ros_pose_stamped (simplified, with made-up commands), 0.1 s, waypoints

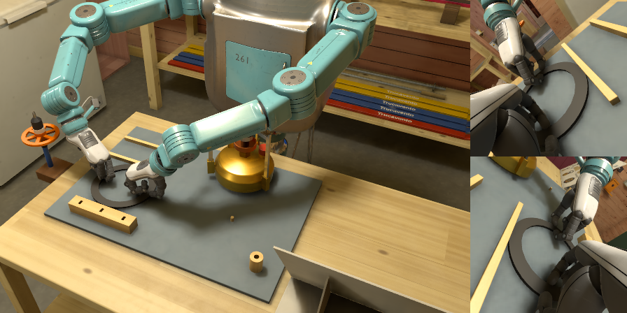R 571 -238 9, 0 0 -100, 36 93 0, 5, tips 17 34 106, 18 63 108, 7 45 63. L 581 -95 9, 0 0 -100, -21 98 0, 6, tips 18 -33 106, 18 -63 108, 6 -45 63. Base. Camera 1205 430 792, -70 -32 -64, -43 90 1
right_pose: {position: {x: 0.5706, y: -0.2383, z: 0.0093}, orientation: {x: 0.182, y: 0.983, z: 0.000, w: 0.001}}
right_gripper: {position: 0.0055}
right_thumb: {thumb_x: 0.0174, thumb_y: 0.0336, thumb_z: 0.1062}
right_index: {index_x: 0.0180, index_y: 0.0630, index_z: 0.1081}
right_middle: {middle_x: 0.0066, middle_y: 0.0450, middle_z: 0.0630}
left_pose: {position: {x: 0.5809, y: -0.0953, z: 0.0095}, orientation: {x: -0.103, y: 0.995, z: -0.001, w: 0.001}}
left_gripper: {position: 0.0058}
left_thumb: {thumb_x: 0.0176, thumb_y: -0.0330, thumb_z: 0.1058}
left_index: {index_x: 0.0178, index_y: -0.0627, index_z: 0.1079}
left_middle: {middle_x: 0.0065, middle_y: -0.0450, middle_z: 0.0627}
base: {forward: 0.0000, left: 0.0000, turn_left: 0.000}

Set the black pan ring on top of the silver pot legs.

right_pose: {position: {x: 0.5705, y: -0.2388, z: 0.0215}, orientation: {x: 0.176, y: 0.984, z: 0.001, w: 0.002}}
right_gripper: {position: 0.0000}
right_thumb: {thumb_x: 0.0186, thumb_y: 0.0379, thumb_z: 0.1041}
right_index: {index_x: 0.0188, index_y: 0.0575, index_z: 0.1055}
right_middle: {middle_x: 0.0066, middle_y: 0.0450, middle_z: 0.0629}
left_pose: {position: {x: 0.5809, y: -0.0954, z: 0.0219}, orientation: {x: -0.104, y: 0.995, z: -0.002, w: 0.002}}
left_gripper: {position: 0.0000}
left_thumb: {thumb_x: 0.0184, thumb_y: -0.0364, thumb_z: 0.1045}
left_index: {index_x: 0.0188, index_y: -0.0576, index_z: 0.1055}
left_middle: {middle_x: 0.0065, middle_y: -0.0450, middle_z: 0.0626}
base: {forward: 0.0003, left: -0.0002, turn_left: 0.000}
